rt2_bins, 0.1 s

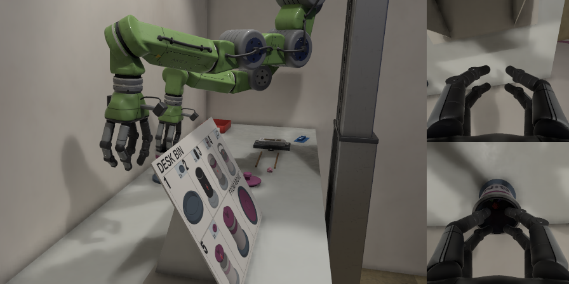R 487 157 113, 14 0 -99, 0 100 0, 23, tips 18 -19 146, 18 20 147, -18 18 146, -18 -18 146. L 416 610 211, 6 -1 -100, 21 98 0, 26, tips 19 21 146, 18 -21 147, -18 -21 147, -18 21 146. Base. Camera 61 1347 465, 21 -94 -26, -97 -22 2

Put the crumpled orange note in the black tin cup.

0 128 128 128 128 128 128 209 128 128 128 128 128 128 128 128 128 128 128 128 128 128 128 128 128 128 202 128 128 128 128 128 128 128 128 128 128 128 128 128 128 128
